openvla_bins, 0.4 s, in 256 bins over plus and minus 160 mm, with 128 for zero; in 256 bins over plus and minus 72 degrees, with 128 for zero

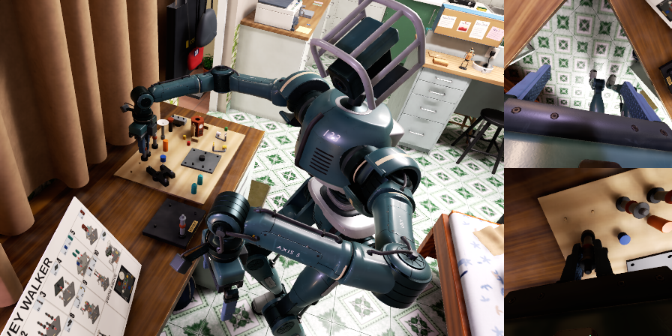R -397 -74 1330, -15 77 62, 30 -56 77, 18. L -69 238 720, -15 77 62, -37 -62 69, 110. Base. Camera 930, 15 -77 -62

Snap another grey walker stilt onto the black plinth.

178 164 91 128 128 128 1 128 128 128 128 128 128 255 128 128 128
